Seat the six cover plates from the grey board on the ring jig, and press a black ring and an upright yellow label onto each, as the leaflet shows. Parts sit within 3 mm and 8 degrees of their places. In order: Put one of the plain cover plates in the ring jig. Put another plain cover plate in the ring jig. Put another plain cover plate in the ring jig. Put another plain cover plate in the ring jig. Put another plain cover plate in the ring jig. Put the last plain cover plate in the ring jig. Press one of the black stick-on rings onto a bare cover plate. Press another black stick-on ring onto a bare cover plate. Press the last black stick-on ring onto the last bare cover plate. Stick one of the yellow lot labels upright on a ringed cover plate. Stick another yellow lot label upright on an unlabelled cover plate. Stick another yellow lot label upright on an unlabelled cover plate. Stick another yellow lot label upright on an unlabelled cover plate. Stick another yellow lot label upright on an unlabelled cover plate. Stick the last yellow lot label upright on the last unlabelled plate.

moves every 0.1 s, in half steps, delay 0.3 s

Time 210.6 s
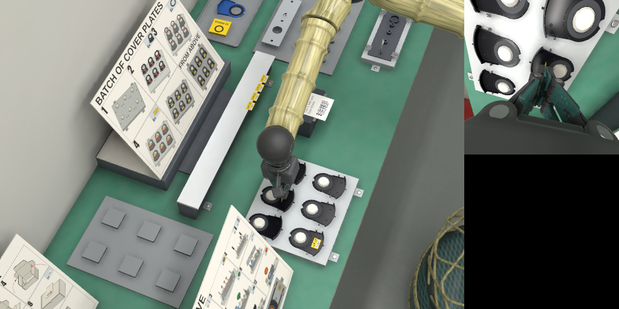C557 R515916488512599508409507540000e560833589

hold
hold
hold
R502500501
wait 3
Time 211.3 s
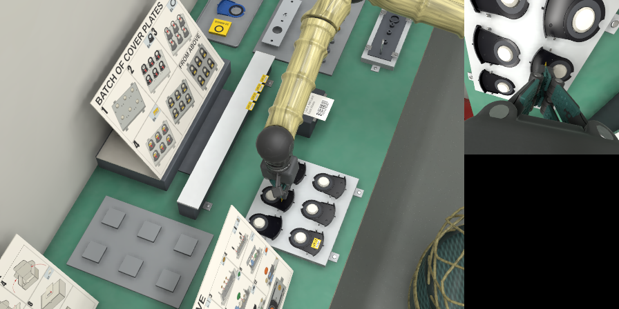C557 R515916489512599508409508540000e560834589

R500514500
R502526501
R502522501
hold
hold
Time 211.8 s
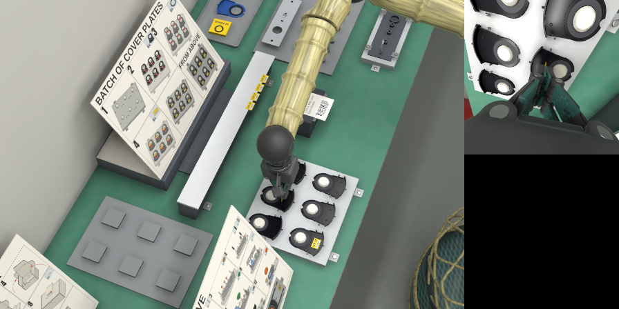C557 R515917489512599508409508540000e560834589

R498500499
hold
R501500498500500500500
hold
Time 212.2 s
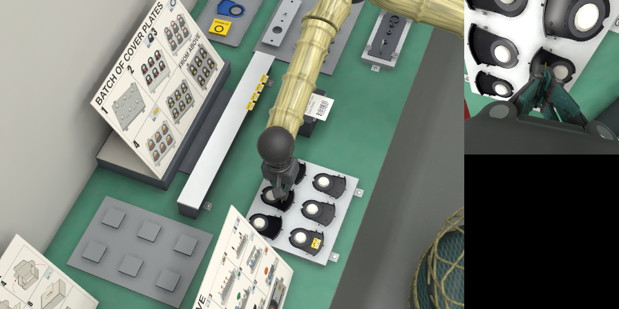C557 R515918489511599507409508540000e560835590

R500500500
hold
R500500500500500500510
R501500498500500500503
